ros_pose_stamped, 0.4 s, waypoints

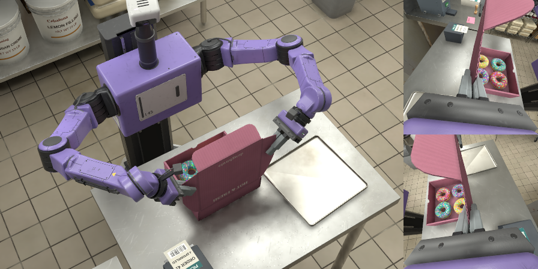R 565 -134 1118, 5 71 -70, 100 -4 3, 6. L 563 151 1100, 7 -82 -57, -100 -7 -3, 6. Base. Camera 1240 -462 2440, -51 28 -81, 51 86 -2
right_pose: {position: {x: 0.5654, y: -0.1336, z: 1.1183}, orientation: {x: -0.662, y: -0.643, z: -0.287, w: 0.257}}
right_gripper: {position: 0.0062}
left_pose: {position: {x: 0.5629, y: 0.1507, z: 1.0996}, orientation: {x: 0.643, y: -0.611, z: 0.348, w: 0.305}}
left_gripper: {position: 0.0061}
base: {forward: 0.0000, left: 0.0000, turn_left: 0.000}

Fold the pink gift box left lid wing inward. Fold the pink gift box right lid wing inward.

right_pose: {position: {x: 0.5522, y: -0.1295, z: 1.1179}, orientation: {x: -0.780, y: -0.489, z: -0.338, w: 0.196}}
right_gripper: {position: 0.0069}
left_pose: {position: {x: 0.5502, y: 0.1462, z: 1.0993}, orientation: {x: 0.755, y: -0.462, z: 0.405, w: 0.230}}
left_gripper: {position: 0.0066}
base: {forward: 0.0005, left: 0.0000, turn_left: 0.000}
